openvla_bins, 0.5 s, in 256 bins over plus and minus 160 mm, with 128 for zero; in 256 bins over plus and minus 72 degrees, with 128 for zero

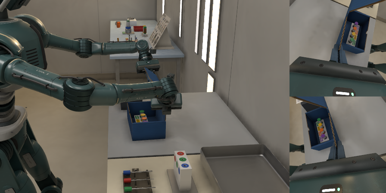R 81 57 1277, 3 40 92, 100 -3 -2, 3. L 36 -61 1576, 22 90 -36, -96 14 -25, 3. Base. Camera 1521, 0 -93 -37

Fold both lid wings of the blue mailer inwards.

112 127 131 129 160 141 11 113 132 121 127 95 115 11 128 128 128
